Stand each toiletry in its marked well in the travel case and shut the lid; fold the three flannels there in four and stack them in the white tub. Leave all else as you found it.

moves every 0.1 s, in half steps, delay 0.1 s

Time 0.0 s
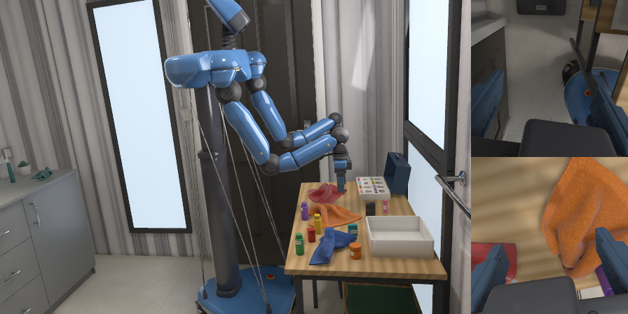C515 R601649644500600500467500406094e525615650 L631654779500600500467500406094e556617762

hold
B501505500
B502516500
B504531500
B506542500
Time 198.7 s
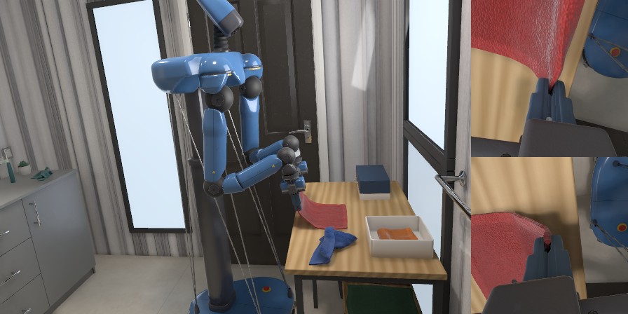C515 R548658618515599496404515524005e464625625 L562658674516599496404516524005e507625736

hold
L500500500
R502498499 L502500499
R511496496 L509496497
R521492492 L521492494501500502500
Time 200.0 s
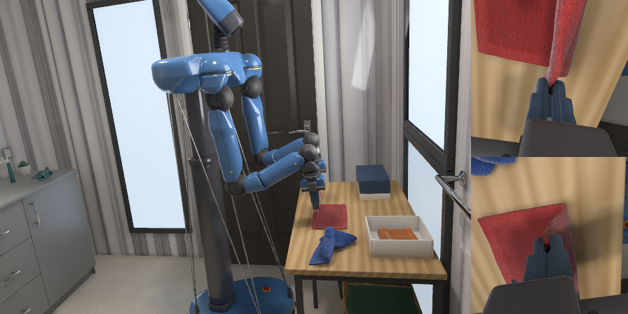C515 R567656612508600498404508526005e488625623 L581656667508600499404508526005e522625719

R537522490503500509500 L543522490503502507500
R531526493503500507500 L537524490503500507500
R527526492501500508500 L533526492502498510500
R527526492502498510500 L531526493502498510500
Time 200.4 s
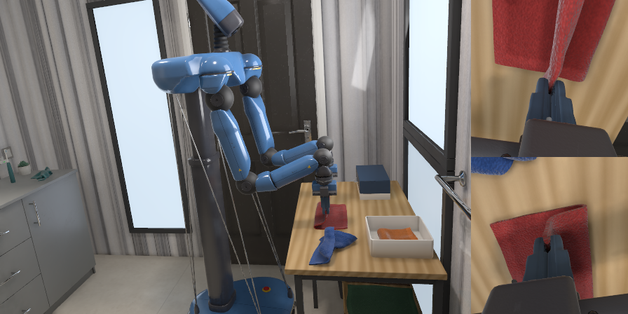C515 R575662610500600500404500527005e498624621 L591662665500600500404500527005e531624713

R525526493503498509500 L530526493501500508500
R523524493503498507500 L528524494503500507500
R521522494501498508500 L524522495503498507500
R519520495501500508500 L519520495503498507500
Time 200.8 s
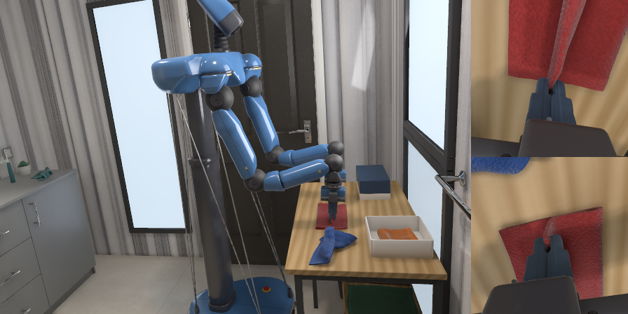C515 R581668608493600502404493526005e507621620 L598668663493600502404493526005e538621709

R518518496501500508500 L519518495501500508500
R518518496503500507500 L518518496501500508500
R514516497503500507500 L512516498503500507500
R507512497500500506500 L508514499503500507500
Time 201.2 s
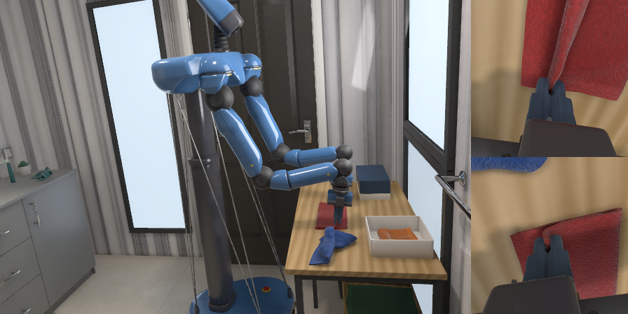C515 R585672607487599503404487525005e514618618 L602672662487599503404487525004e544618705

R504508499500500504500 L504510499
R502506499501500504500 L502504499
hold
L498500501501500502500
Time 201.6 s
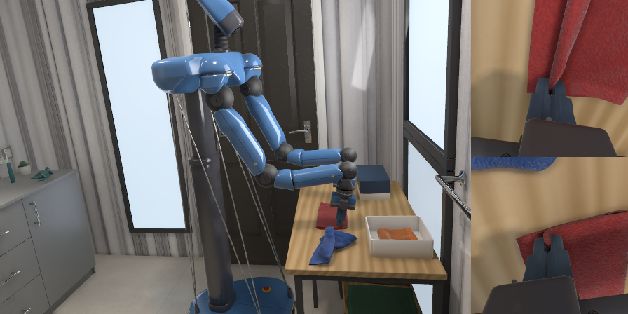C515 R587675606483598504405483525005e518617618 L604675662484599504405483525005e547617704

hold
L500500500
R500500500500500500511 L502500499500500500512
R504498499 L504500499
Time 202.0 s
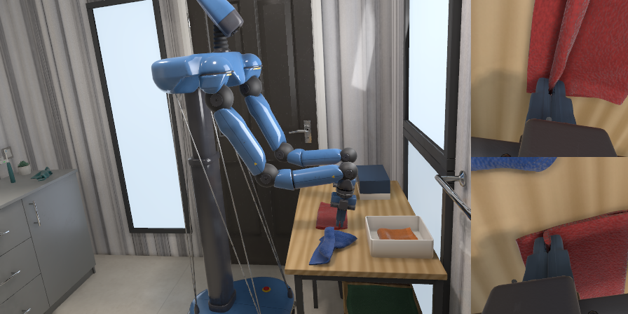C515 R587675606483598504405483525005e518617617 L604675662483598504405482525005e547617704

R507498497500500500519 L508498499500500500519
R509498497 L510496498
R508496499500500500514 L509496497500500500508
R508496499 L507498497
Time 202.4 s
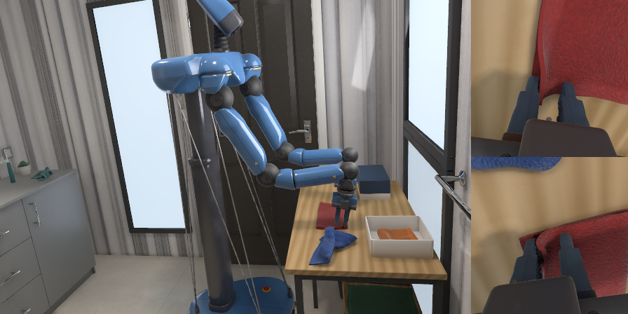C515 R588675606483598504405483525024e519616617 L605675661483598504405483525024e549616703

R507498497500500500508 L506498500500500500507
R507498497 L506496500
R508496499500500500507 L507496497500500500508
R508496499 L507498497
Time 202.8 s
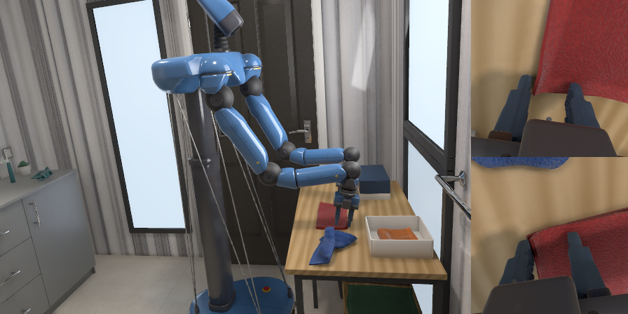C515 R590674605483598504405483525039e521615617 L607674661483598504405482525039e550615702

R506498498 L507498497
hold
hold
hold
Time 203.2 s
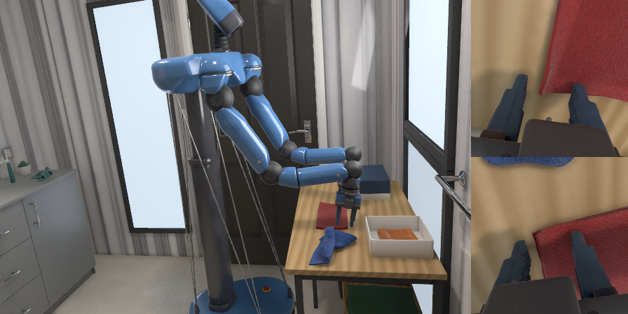C515 R591674605483598504405483525046e522614616 L608674660483598504405482525047e552614702

hold
R502494499 L502494499
R504486499 L502486499
R504478499499500498500 L504478499499500498500
R506470498498500494500 L506472498498500494500
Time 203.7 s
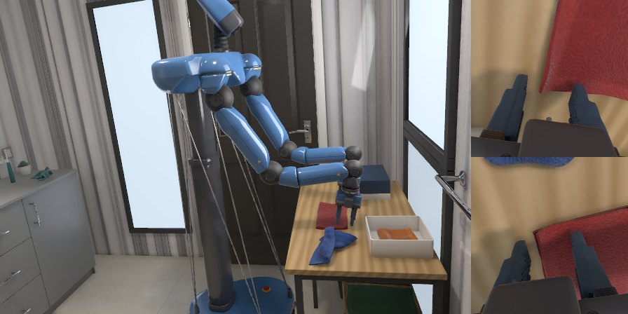C515 R591672605483598504405483525046e523614616 L609672660483598504405482525047e552614701

R506464500497500486500 L506464500497500486500
R506462500495500481500 L506460500494500479500
R504468499495500481500 L504468499495500481500
R502478499496500484500 L502478499497500486500
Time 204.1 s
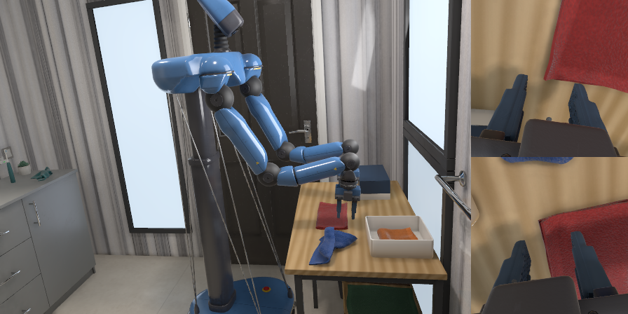C515 R593665605493600502404492525046e519616617 L610665660493600501403493525047e548616703

R502488499 L502488499499500492500
R502498499499500498500
R502500499
hold
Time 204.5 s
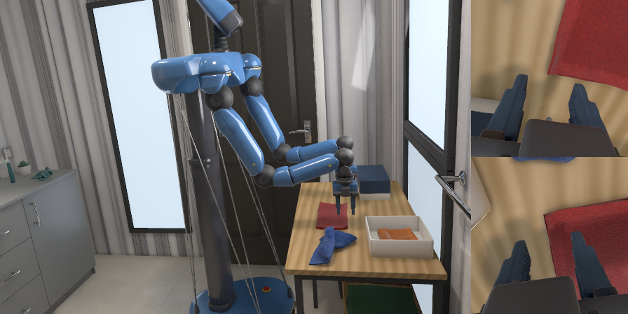C515 R593662604500600500403500526046e516618618 L610662660500600500403500525047e546618704

R498498501500500500503
R495496493499494498500 L496498495500494500500
R491492482499488498504 L491498488500486500500
R486488467497480497500 L484496480500478500500
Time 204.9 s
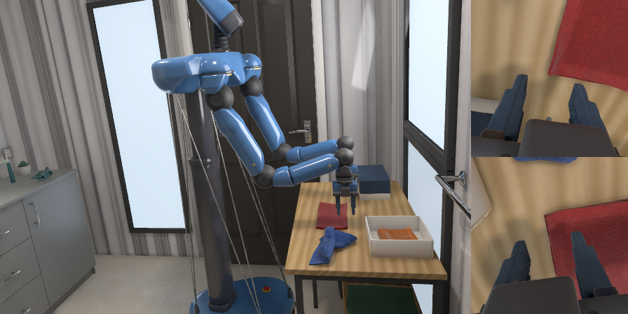C515 R593662604501600499403501524049e515618618 L610662659500600500403500523047e546618704

R480484458496472495500 L480494475500472500500
R479482455496468495500 L479494474500468500500
R478480453494468496504 L477494472500466500500
R478480453493468494500 L477494472500466500500
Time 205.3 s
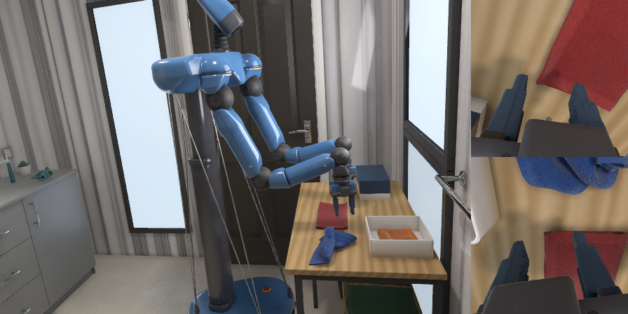C515 R589658595504600498400504504050e512619616 L606661654500600500400500503047e545618702

R479482455495468493500 L479494472500466500500
R479482455494468496500 L479494472500466500500
R479482455494468496504 L479496472500466500500
R482484458494468496500 L478498470500466500500
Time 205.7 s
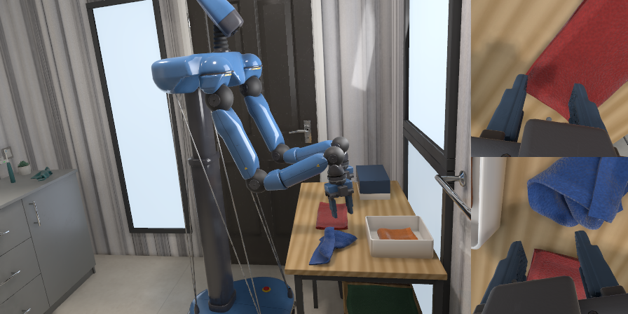C515 R584654585510599495403508479054e507621614 L601660648500600501403500476047e543617700

R483488461495468498500 L477500466499468498500
R486492467494468500500 L476504460501468497500
R486494473492468501504 L475508456501468497500
R489496476492468501500 L475510456503470497500
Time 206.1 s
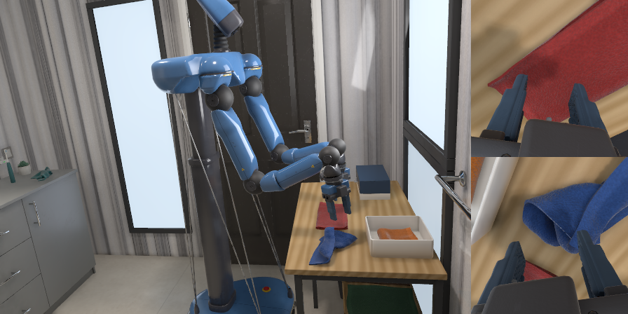C515 R580651576513599494411509455058e505621612 L596660640501600501412502452047e542617697

R489496476492466501500 L475508456504470499500
R488496474493466503500 L474508454501468497500
R488496474493468503505 L474510454501468497500
R489496476494468500500 L474510454503470497500
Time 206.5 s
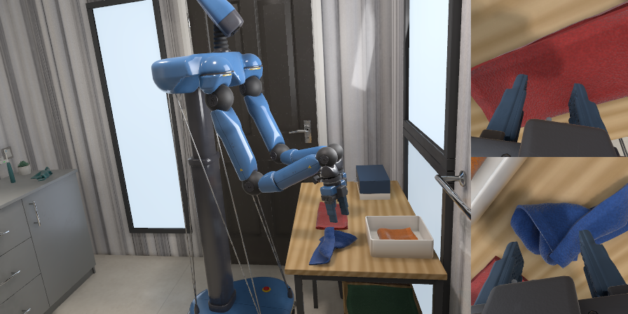C515 R578650571514599491426505433062e504621611 L591662630503600504426505432047e541615691

R487496477494468500500 L474508454503470497500
R486496475492468501500 L474508454501468497500
R489496476492468501503 L475508456501468497500
R489496476493468503500 L475510456503470497500
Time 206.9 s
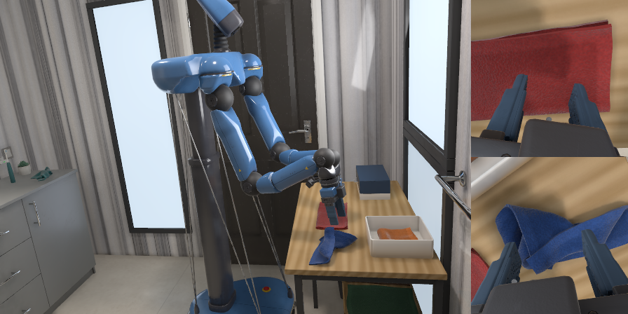C515 R575650565516598490445500417067e502621610 L585664620504600507445508417047e541611683

R490496478493470503500 L478512457504472499500
R494498483496478500500 L482522464504474499500
R497498491497488499500 L486530473503476497500
R497498497498496501500 L491528482501484497500
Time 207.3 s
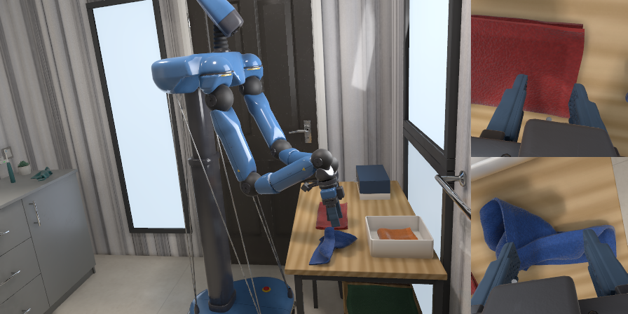C515 R573649560517598489464495407070e502621609 L580668610504599511465511407047e541606675

L496520489502490499500
R501500502500500500500 L498510494
hold
hold
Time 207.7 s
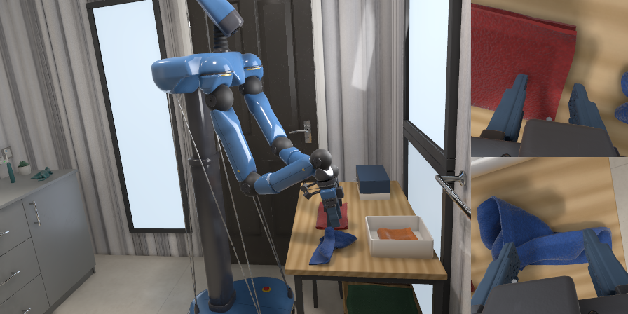C515 R573649560517598488466495406070e501622609 L579673608504599513474514404047e542602671

R500498500
hold
L501506502
L499512503
L499514503
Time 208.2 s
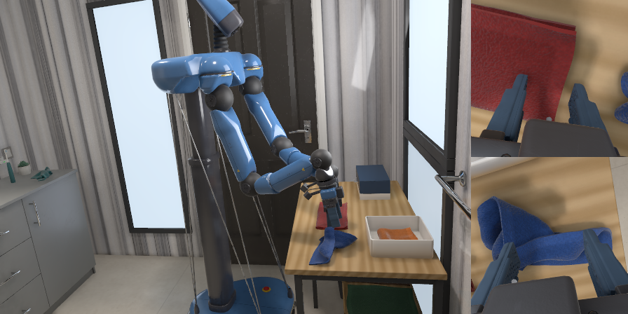C515 R573649560517598488466495406070e502621608 L579673608504599513473513405047e542602671

L501514502
L501510502
L500506500
hold
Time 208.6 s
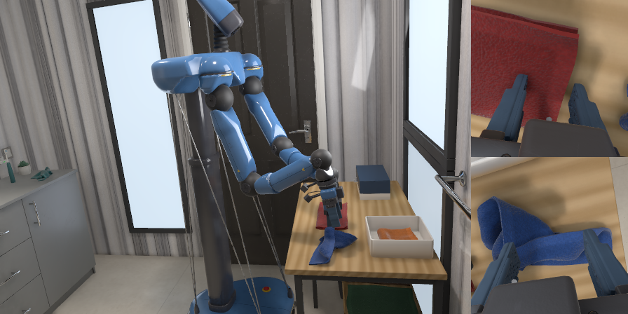C515 R573649560517598488466495406070e502621608 L579676608504599513473513405047e542602671

hold
L501500502500500500497
L501500504502500499500
L502500506504500499493
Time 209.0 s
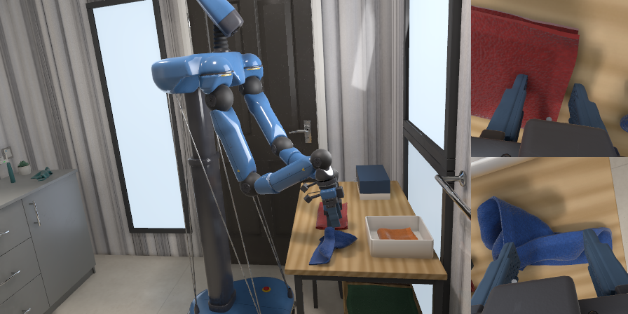C515 R573649560517598488466495406070e502621608 L579677608504599513474514405045e542602671

L500500506504500499493
L500500506502500499494
L502500506502500499493
L502500506504500499500
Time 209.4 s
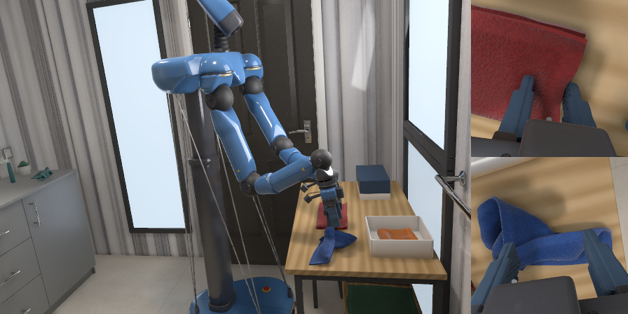C515 R573649560517598488466495406070e502621608 L579677609504599515474516405030e542602670

L502500506504500499494
L501500504504500500500
L501500504504500500496
L500500506
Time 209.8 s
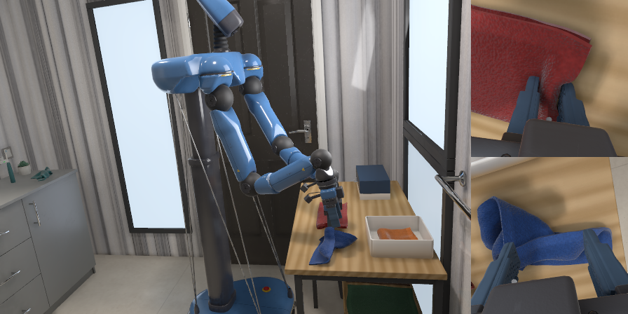C515 R573649560517598488466495406070e502622608 L580676610505598519474519405020e542601669

L500500506502500499493
L501500508
L501498508500500500495
hold
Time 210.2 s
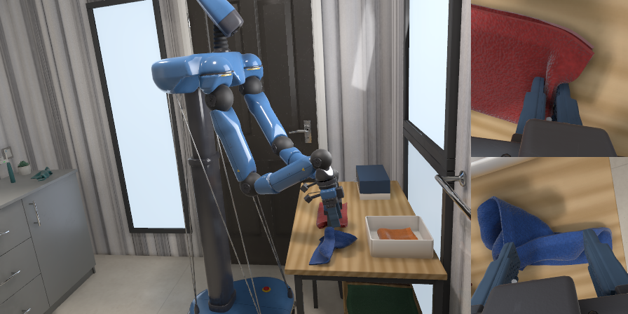C515 R573649560517598488466495406070e502621608 L580676612505598520474521406010e542601670

L501500502500500500497
hold
hold
L501494504498500501500
L503486507496500500497
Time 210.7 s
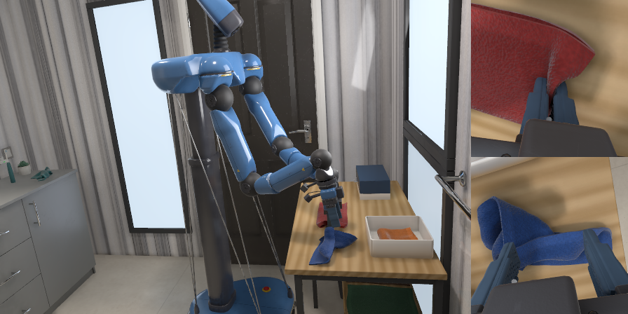C515 R573649560517598488466495406070e502621608 L580676612505598520474521406009e542602671

L504476511492500501500
L506466515489500504500
L507460523485500506500
L507458531481500505500
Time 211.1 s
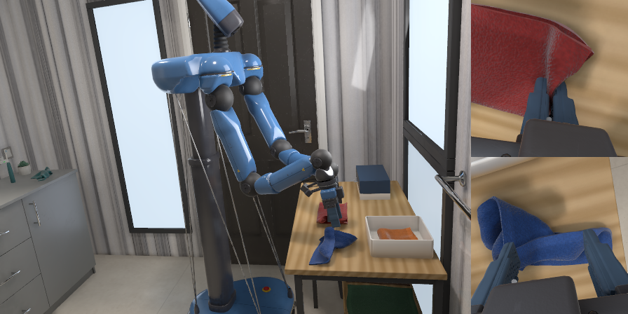C515 R573649560517598488466495406070e502622608 L581671614504599514474515405008e541607677

L509460535479500506500
L510460539479500506500
L512466543479500506500
L512474549477500507500
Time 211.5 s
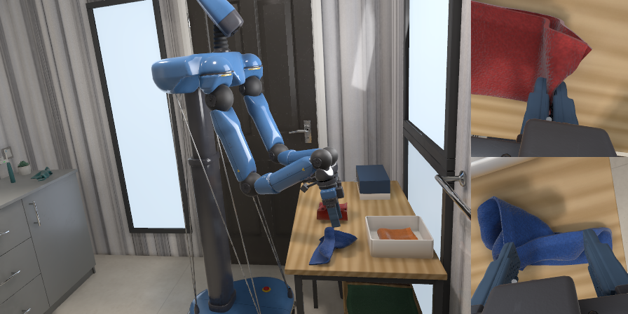C515 R573649560517598488466495406070e502621608 L583662622500600498473498404008e539614689

L513480553477500507500
L514486555477500507500
L514498555477500507500
L515508552477500507500
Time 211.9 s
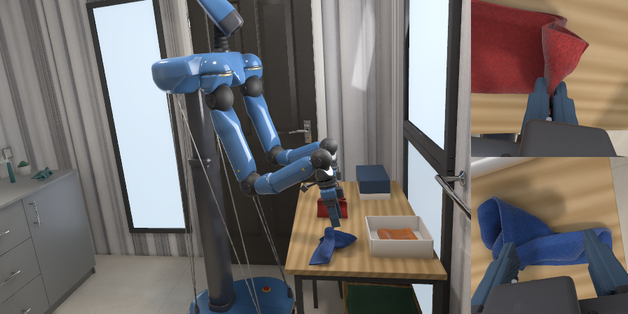C515 R573649560517598488466495406070e502621608 L586657634495598481474480406008e537620702

L514514550479500506500
L514518548479500506500
L512522543477500507500
L509524535477500507500
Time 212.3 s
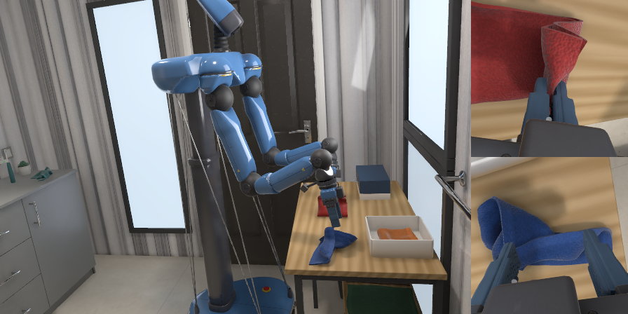C515 R573649560517598488466495406070e502621608 L589660645490593464475463411008e532623713

L508524533479500506500
L509524531481500505497
L507524525482500504500
L506520521484500504500
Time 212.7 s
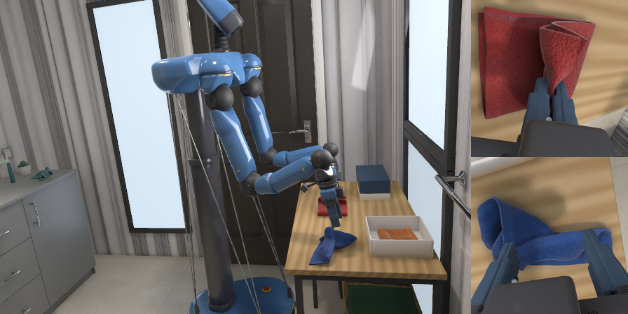C515 R573649560517598488466495406070e502621608 L591665653486585449477447418007e529624719

L503518520487500505500
L504518518487500505500
L504516516488500502500
L502514512490500502500
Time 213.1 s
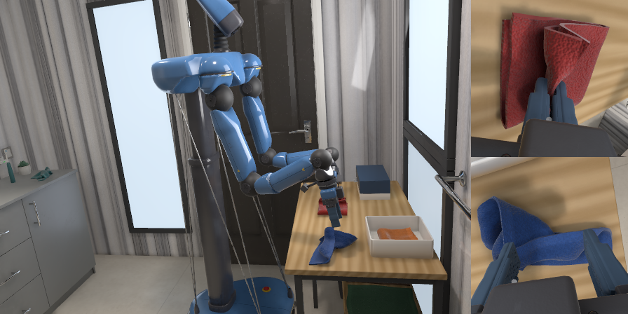C515 R573649560517598488466495406070e502621608 L592670657483578440479438425007e528625721

L503510507493500503500
L501506504496500501500
hold
hold
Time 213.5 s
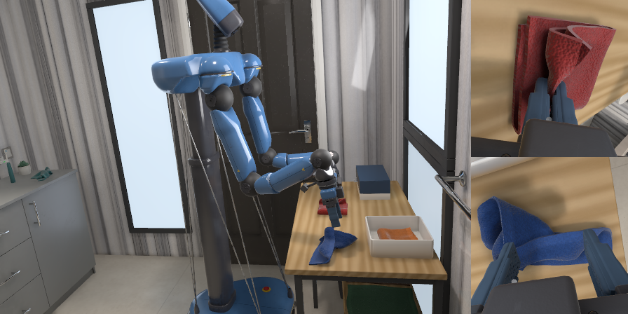C515 R573649560517598488466495406070e502621608 L593672659482575436480433428007e528625721

hold
L499498498498500501509
L498494494498500501518
L497492493
L497492493500500500517
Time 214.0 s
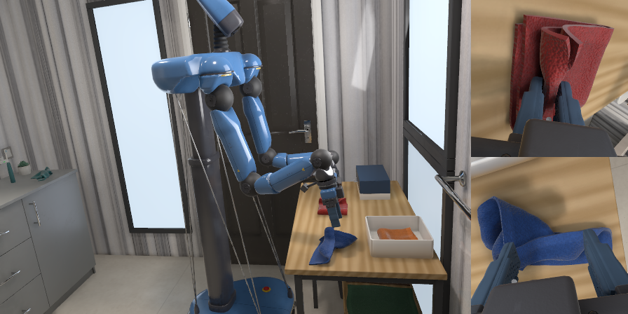C515 R573649560517598488466495406070e502622608 L593671658482574435480433429024e528625721

L497494493
L497494493500500500509
L500492494
L500492494500500500509
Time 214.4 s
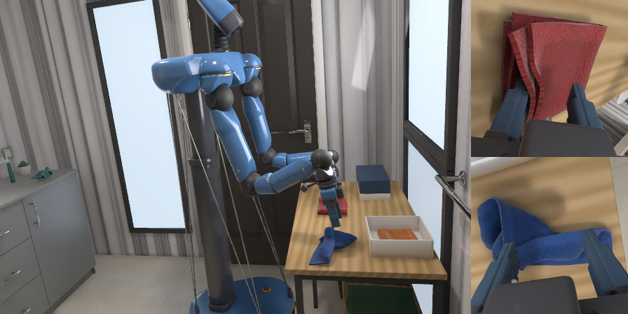C515 R573649560517598488466495406070e502621608 L592670657482574436480433428043e528625721

L497492493
L497494493
L499496496
hold
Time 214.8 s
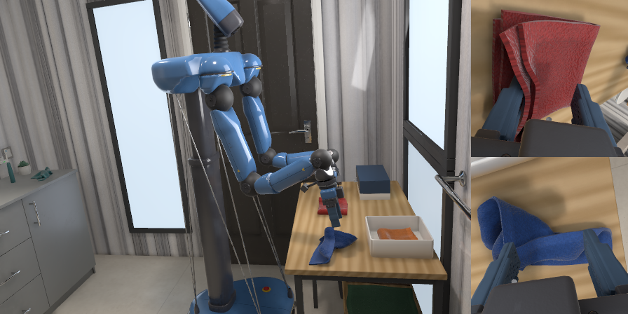C515 R573649560517598488466495406070e502621608 L592669655482574436480433428052e528625721

hold
hold
L500498504
L502498510
L504496518
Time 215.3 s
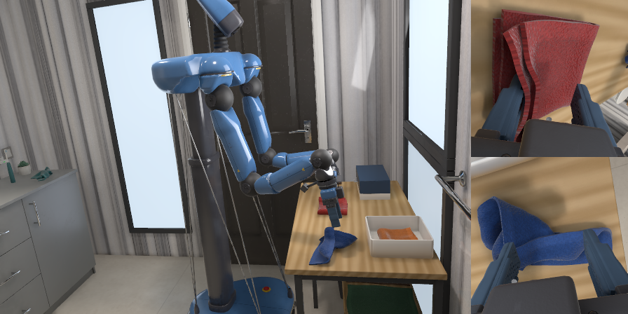C515 R573649560517598488466495406070e502621608 L592668656482574436480433428052e528625721

L506494521
L505490526
L507486531
L507482536502500499500
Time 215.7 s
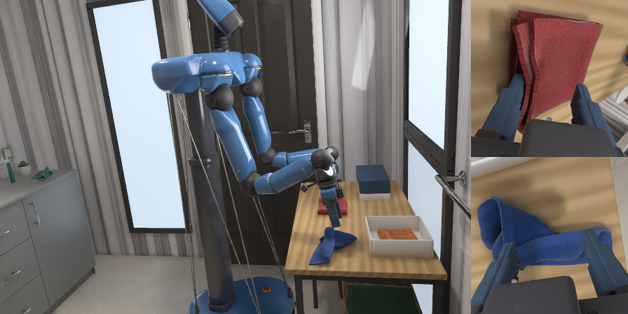C515 R573649560517598488466495406070e502621608 L593666661482574435480433429052e528625722

L506480538503502497500
L502484544509508490500
L499490548513512484497
L495494551516516481500
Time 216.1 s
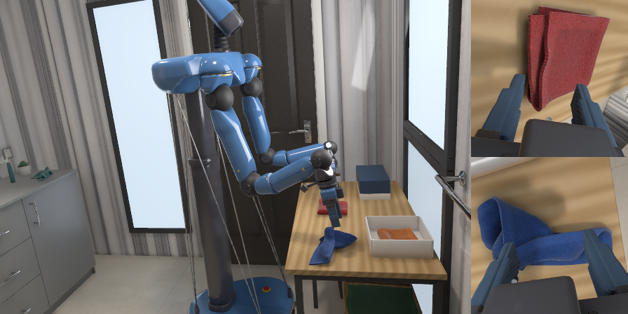C515 R573649560517598488466495406070e502621608 L594663670484578440474438426052e527625723

L492496554520516480500
L494496553519516478500
L494496553519518478500
L494494553519518478500
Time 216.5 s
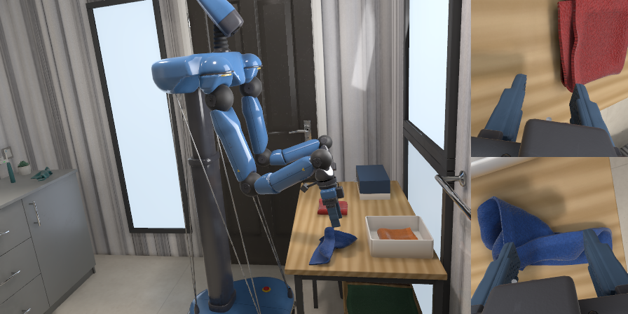C515 R573649560517598488466495406070e502621608 L593662682491588453455454423049e522626724

L494494553519516478497
L494494553520516480500
L495496551518516480500
L498496539513512484500
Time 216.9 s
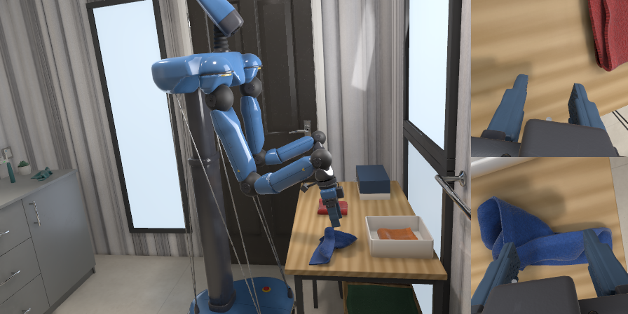C515 R573649560517598488466495406070e502621608 L592660694501594467439474425046e516626726

L497496527509508490500
L499498513506504493500
hold
hold
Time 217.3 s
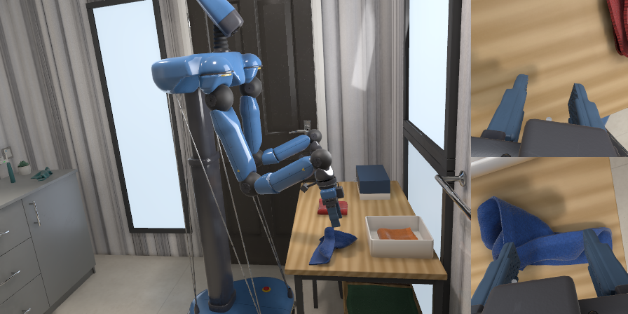C515 R573649560517598488466495406070e502621608 L592660699506596473434484427046e512626726

hold
hold
R503502518
R506508540502498499497
R512512566504496499500
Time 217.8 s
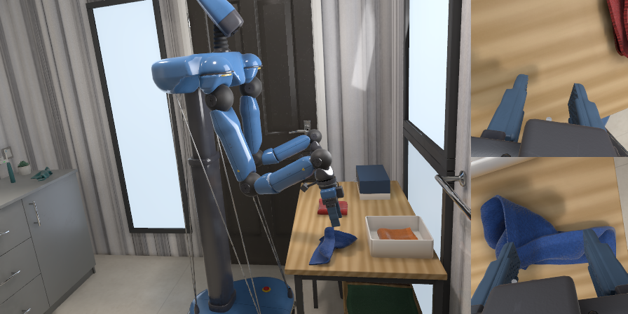C515 R573649563517598489466495406070e501622609 L592660699506596473434484427046e512626726

R515516586504496499500
R516518594504496499496
R517518596506496498500
R517516596506496498500
